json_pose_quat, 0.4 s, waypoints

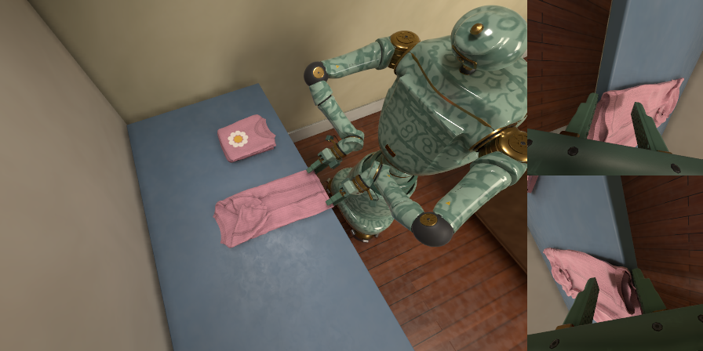R 475 -70 23, 74 0 -67, -67 1 -74, 46. L 471 90 20, 75 0 -67, 67 0 75, 46. Base. Camera 851 325 971, -16 -43 -89, -92 39 -2
{"right": {"position": [0.475, -0.070, 0.023], "rotation": [0.288, -0.644, 0.648, -0.288], "gripper": 0.046}, "left": {"position": [0.471, 0.090, 0.020], "rotation": [0.288, 0.646, 0.645, 0.289], "gripper": 0.046}, "base": [0.000, 0.000, 0.000]}

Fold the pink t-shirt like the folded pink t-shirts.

{"right": {"rotation": [0.289, -0.643, 0.647, -0.292], "gripper": 0.032}, "left": {"position": [0.471, 0.089, 0.020], "rotation": [0.289, 0.646, 0.645, 0.290], "gripper": 0.032}}
